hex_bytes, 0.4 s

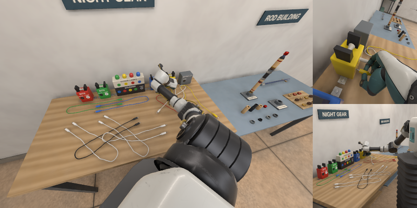R 117 591 698, -10 92 37, 97 2 23, 0, tips 17 35 106, 19 56 108, 6 45 63, -10 43 56, -22 42 51. Base. Head -51 49. Camera 627, 1 76 65, 100 -1 0

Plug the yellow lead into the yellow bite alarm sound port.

86B7F781E7BC7E7898FFF80C8347D38087C97C68008097F48017FF7F2800800800800800800800800
